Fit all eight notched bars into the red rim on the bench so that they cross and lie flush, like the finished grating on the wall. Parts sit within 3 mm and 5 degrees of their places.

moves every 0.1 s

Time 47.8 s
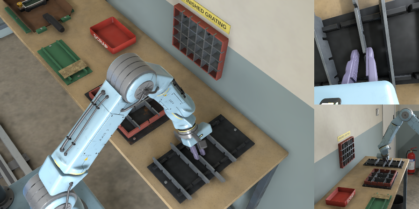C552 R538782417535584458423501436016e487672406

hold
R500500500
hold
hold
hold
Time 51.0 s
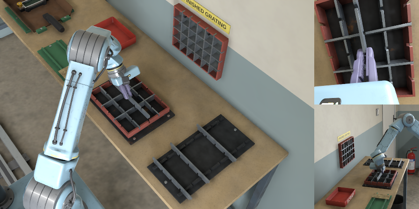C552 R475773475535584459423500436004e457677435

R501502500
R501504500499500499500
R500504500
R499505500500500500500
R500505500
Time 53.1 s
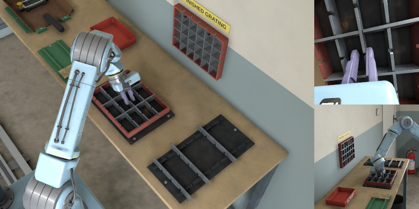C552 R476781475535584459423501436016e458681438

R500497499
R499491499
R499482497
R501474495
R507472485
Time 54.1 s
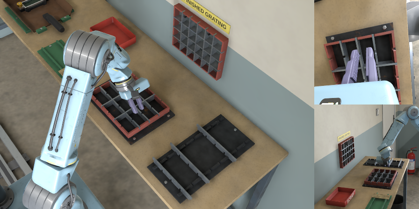C552 R485767454535584459423500436016e460664419

R523499449
R523500449
R523500449501500500500
R524500449
R523500449
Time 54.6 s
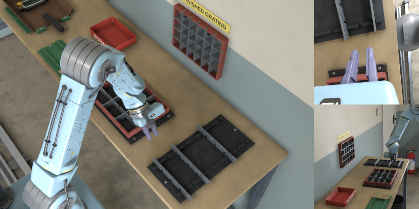C552 R498767426535585460424501436016e462656404

R522502451
R520504454
R518507461500500501500e512499485
R513510472e513502491
R508512482
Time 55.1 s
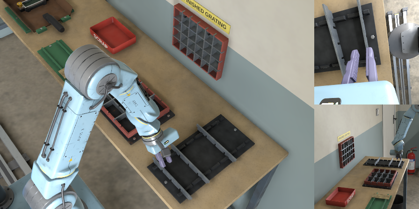C552 R509770402534585460423500436016e467654395

R504510491
R502507496
R501504499
hold
hold
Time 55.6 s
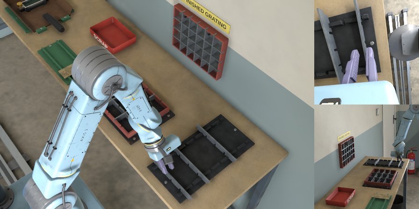C552 R511774399534585459424500436016e470656396

hold
R500505501
R501510502500501499500
R501514502
R501514501
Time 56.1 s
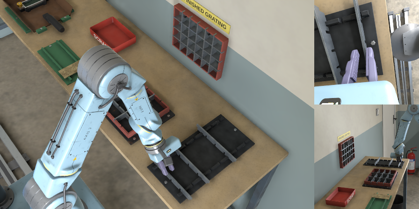C552 R511778399534585459423501436016e472659399

R501511500
R501508501
R501505501
hold
R500501500
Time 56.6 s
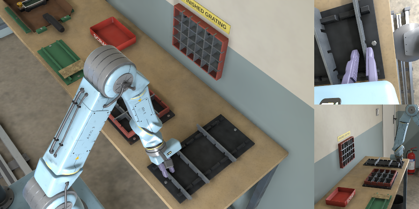C552 R512781400535585459423501436016e475661402

hold
hold
hold
R500500500500500500484
hold
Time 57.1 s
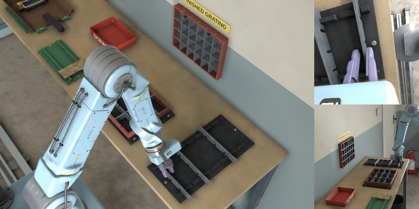C552 R511782400535585459423501436009e475661402

hold
hold
hold
hold
R500496500
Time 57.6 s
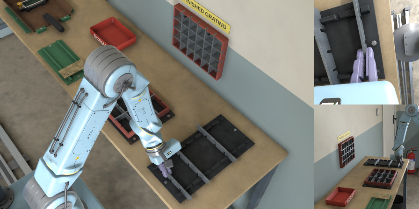C552 R511782400534585459423501436004e475661402

R500488500
R499478502500499500500
R496468506500498500500
R491468515500493500500
R486477526500487500500
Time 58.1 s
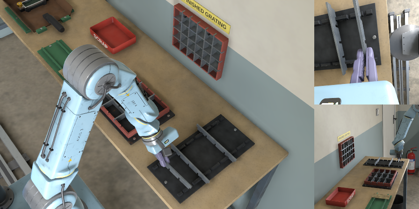C552 R509768404538585462428501430004e466654395

R483488533500483500500
R481494535500481500500
R480498535500481500500
R480500536500481500500
R480500537500481500500
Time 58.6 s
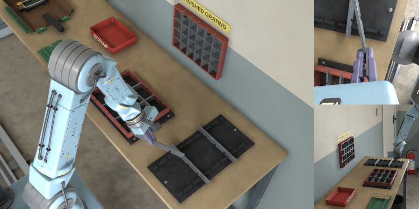C552 R498766423548585477457501410004e458652398

R480500537500481500500
R480500536500481500500
R480500535500481500500
R480499536500481500500
R480500537500481500500
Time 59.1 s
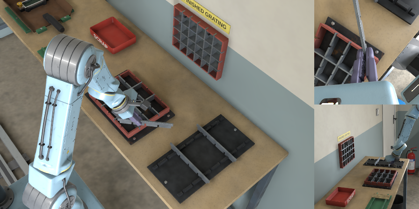C552 R487766443553585496492500400004e453653403

R480500536500481500500
R479500537500481500500
R479500536501481500500
R479499536501481500500
R478499536500481500500
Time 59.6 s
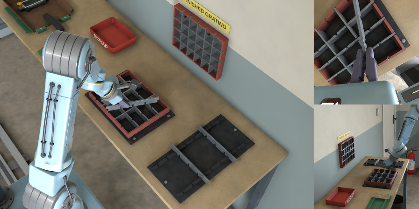C552 R475766463551584515528500404004e450655409

R478500537500481500500
R479501536500481500500
R479502535500481500500
R479505534501483500500
R480508532501485500500e503512518
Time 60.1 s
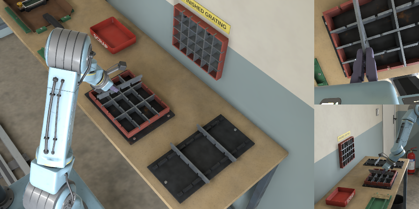C552 R463768482544584531558500419004e449659417

R484510526500489500500
R491512516500494500500
R495510508
R499507502
R500503500
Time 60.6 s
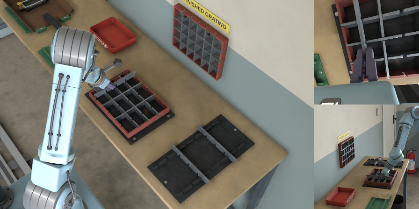C552 R459773489541584535565500424004e450664424

hold
hold
R500500500
R499501500501500499500
R499503501
R499504500
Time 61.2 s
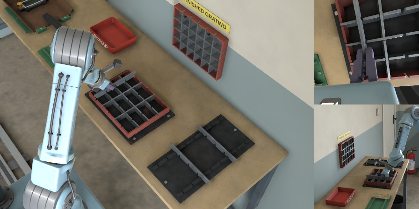C552 R459774489541584535564500424004e450665425

R500505500
R500505500
R500505500
R500505499
R500505499
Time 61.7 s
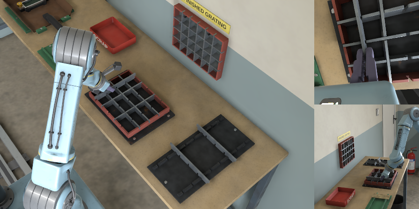C552 R459777489541584535565500424004e450667427

R500505500
R500505500
R500505500
R500505500
R500505500
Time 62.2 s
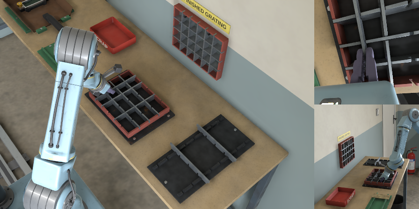C552 R459780489541584535564500424004e451669429

R500504500
hold
hold
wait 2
R500500500500501500510
hold
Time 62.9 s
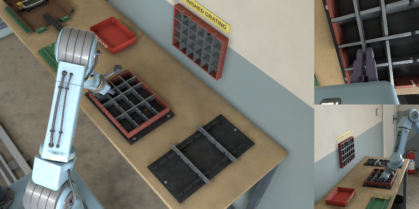C552 R459781489541584535564500423004e451669429

hold
hold
R501497500
R501492499
R502484497
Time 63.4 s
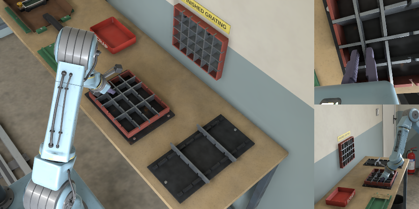C552 R459780489542584535564500423016e451668428

R503475496500501500500
R509472490500506500500
R518478481500513500500
R525486473500517500500
R528493470500519500500
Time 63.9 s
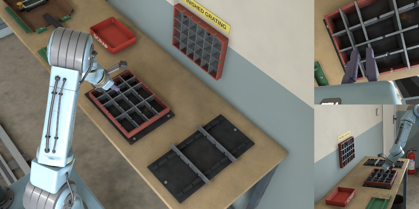C552 R467768481546584528551501414016e450660418

R528496468500519500500
R528499469500519500500
R528500469499519500500
R528500469499519500500
R527500469500519500500
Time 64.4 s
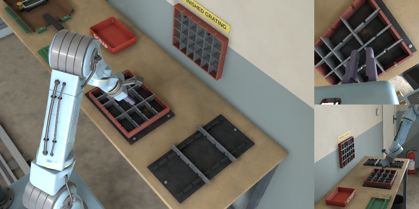C552 R482767464553584510517501401016e453657412

R527500468500519500500
R527500468500519500500
R527500469500519500500
R527500469499519500500
R527500468499519500500
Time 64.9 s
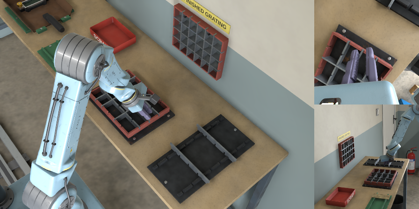C552 R497767447553584490481501402016e458656408

R526500469500519500500
R526500469500519500500
R526500469500518500500
R527500469500519500500
R526501469500519500500e518504491
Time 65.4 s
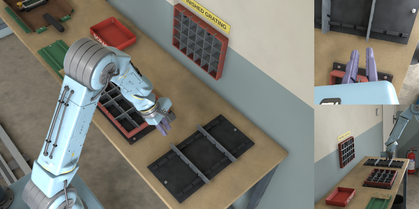C552 R512767430546585473448501415016e465657403

R526503469499519500500
R524505471500517500500
R522508474500516500500
R518510479500512500500
R512512486500506500500
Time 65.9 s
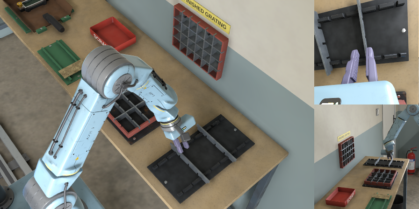C552 R523770416536585461425500433016e475661401

R506510493
R502507498
R500504500
hold
hold
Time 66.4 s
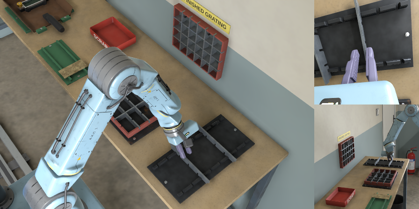C552 R526774413534585460424500435016e477662402

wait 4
R500500501
hold
hold
hold
R500505500499501500500
R501510500
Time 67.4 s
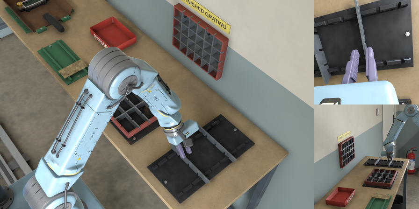C552 R526775413534585459423500436016e478663402

R502513501
R501513501
R501511501
R501508501
R500505500
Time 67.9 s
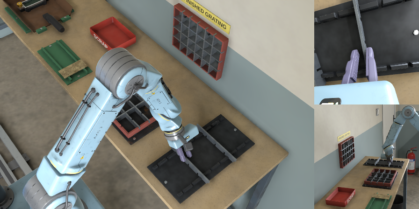C552 R526781414534585459423500436016e481667406

R500503500
hold
hold
hold
R500500500500500500484
hold
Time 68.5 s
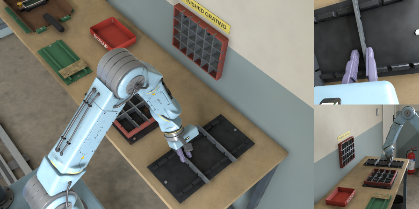C552 R526781414534584459423500436015e481667406

hold
hold
hold
hold
R500496500
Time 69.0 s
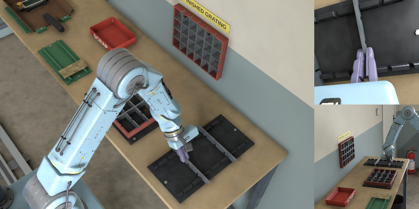C552 R526782414534584459423500436004e481667406

R500488500
R499478502
R497469504500498500500
R492470510500493500500
R486478516500487500500
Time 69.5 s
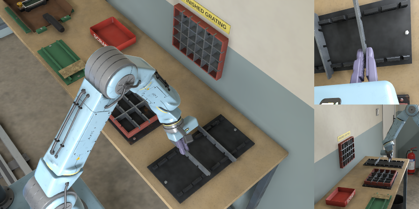C552 R526771415535585460425500434004e475661401

R482487522500483500500
R480493524500482500500
R479497524500481500500
R479498524500481500500
R479499524500481500500
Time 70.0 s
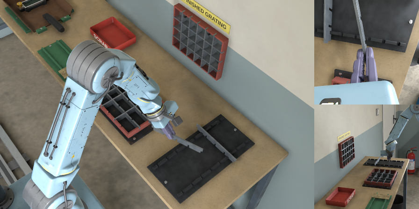C552 R514766429547585475453500412004e466656401

R479500523500482500500
R479500524500481500500
R478499524500481500500
R479500524501482500500
R478500525501481500500
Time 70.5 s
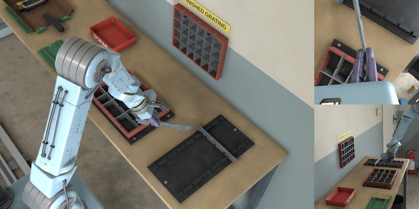C552 R502766441553585493487500401004e459655403

R478500525500481500500
R478499524500482500500
R479500524500482500500
R478500524500481500500
R478500524500481500500
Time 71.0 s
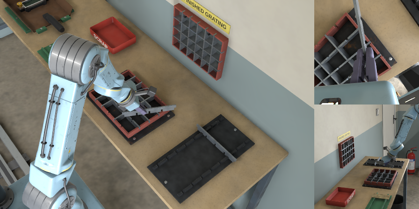C552 R490766455552585512522500403004e455655405

R478500524501482500500
R478501524501482500500
R478503523500481500500
R478505523500482500500
R478508523500483500500e503507511
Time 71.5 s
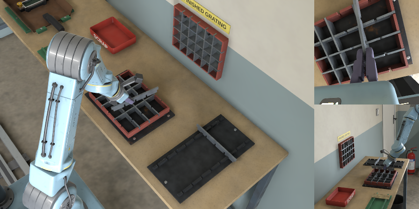C552 R478767468545584529554500416004e453656409

R482510519501487500500
R489511511501494500500
R494509506
R498506502500500500500
R500503500
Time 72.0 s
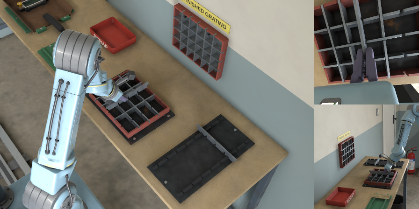C552 R472773474541584535564500423004e455660415

hold
R500500500
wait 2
R500501500
R500502500500500499500
R501504499
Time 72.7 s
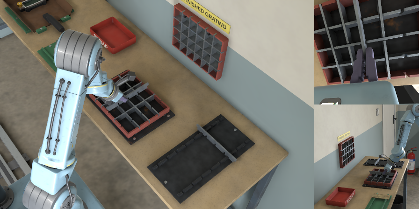C552 R472774474541584535564500423004e455660416

R500504499
R500505500
R500505500
R500505500
R500504500
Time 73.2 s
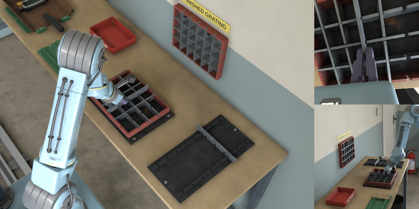C552 R472776474542584535564500423004e456662418

R500505500
R500505500
R500505500
R500504500
R500505500
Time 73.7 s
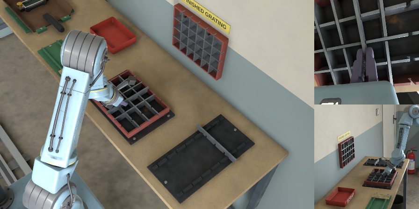C552 R472779474542584535564500423004e458664420

R500505500
R500504500
hold
hold
R500500500500500500510
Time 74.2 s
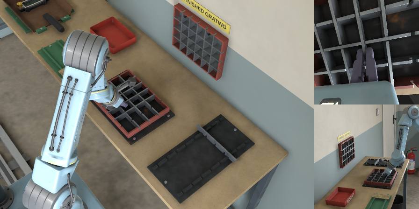C552 R472781474542584535564500423004e458665421

hold
hold
hold
hold
R500495499
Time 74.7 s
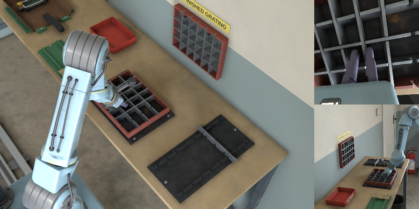C552 R472781474542584535564500423016e458665421

R501489498
R503479498500501500500
R507473497500504500500
R515475492500509500500
R525482488500515500500
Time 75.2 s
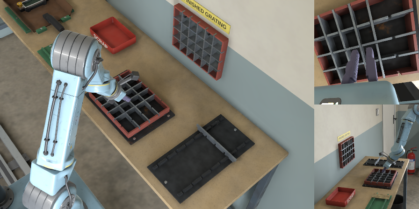C552 R477769471545584531557500418016e454658413

R531489485500518499500
R532494484500519499500
R532498483500519499500
R533500483499519500500
R532500484499518500500
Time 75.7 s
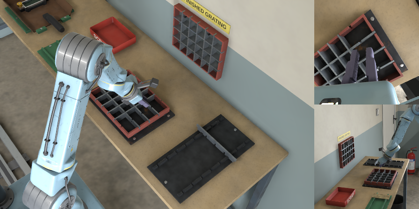C552 R493767463553584515528500404016e458658410

R532500484500519499500
R532500484500519499500
R532500483500519499500
R531499483500518499500
R531500483500518500500
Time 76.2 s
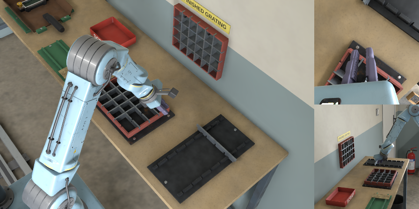C552 R512767453555583494489500401016e464660410

R531500484500519500500
R531500484500519499500
R531500484499518499500
R531500483499518500500
R531500483500519500500
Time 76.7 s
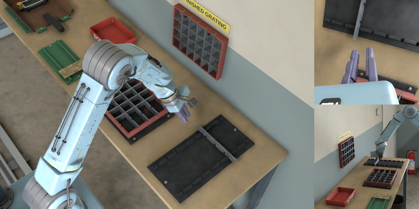C552 R529767444549583474455499411016e473665411

R531501484500519499500
R531502485500518499500
R530504484500518499500
R528506485500517499500
R525509487500515500500
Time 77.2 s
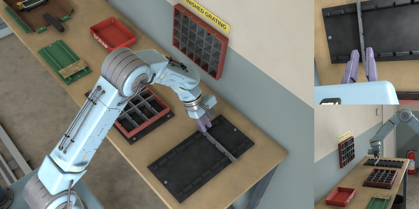C552 R546769436539583459428500431016e483672412

R519511490500510500500
R511511494
R505508498
R502505499
R500502500
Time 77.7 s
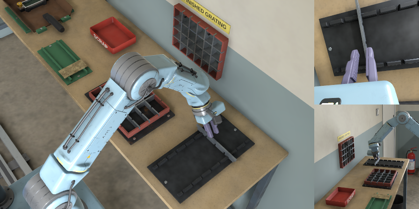C552 R550774433536583457424500435016e488677413

hold
hold
R500505501500501499500e504504500
R500510501
R501514501
R501513501
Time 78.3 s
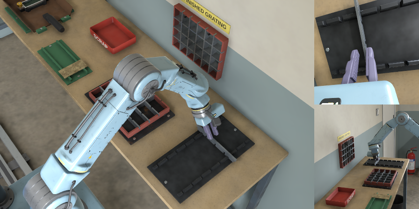C552 R550777434537582457423501436016e490679414

R501511501
R501508501
R500505501
hold
R500501500
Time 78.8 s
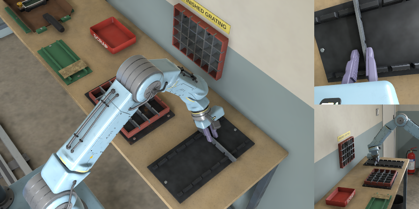C552 R551781434537582457423501436016e491682415

hold
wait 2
R500500500499501500484
hold
R500500500500500500500
hold
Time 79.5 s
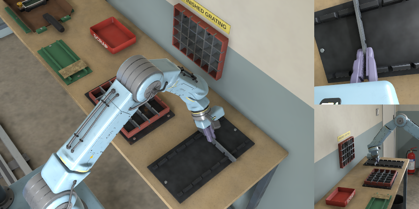C552 R551781434537582456423500436005e491682416

hold
hold
R500496500
R500489500
R499479501500499500500
